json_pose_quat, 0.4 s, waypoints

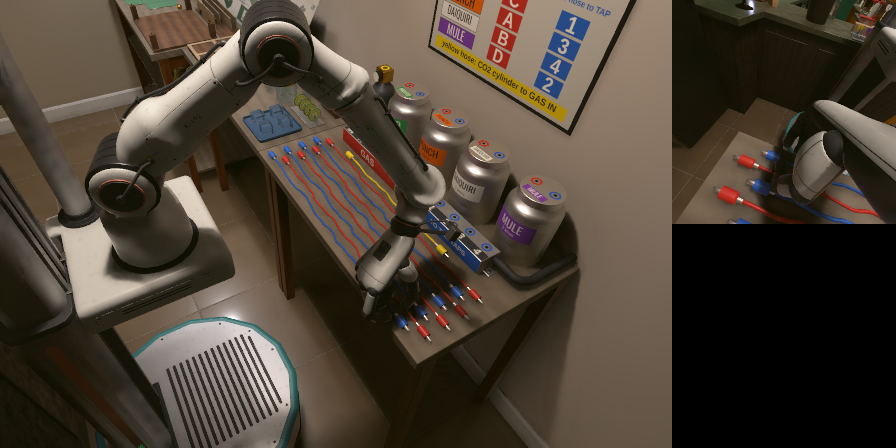R 469 -312 21, 13 -34 -93, -99 0 -14, 13, tips 24 42 155, 24 91 156, 9 62 105, -14 57 94, -30 55 85. Base. Camera 69 -696 866, 36 59 -72, 87 -50 2
{"arm": {"position": [0.469, -0.312, 0.021], "rotation": [0.074, 0.687, -0.702, 0.172], "gripper": 0.013, "thumb": [0.024, 0.042, 0.155], "index": [0.024, 0.091, 0.156], "middle": [0.009, 0.062, 0.105], "ring": [-0.014, 0.057, 0.094], "little": [-0.030, 0.055, 0.085]}, "base": [0.000, 0.000, 0.000]}

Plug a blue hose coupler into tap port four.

{"arm": {"position": [0.470, -0.320, 0.015], "rotation": [0.057, 0.684, -0.703, 0.184], "gripper": 0.012, "ring": [-0.014, 0.058, 0.093], "little": [-0.030, 0.055, 0.084]}}
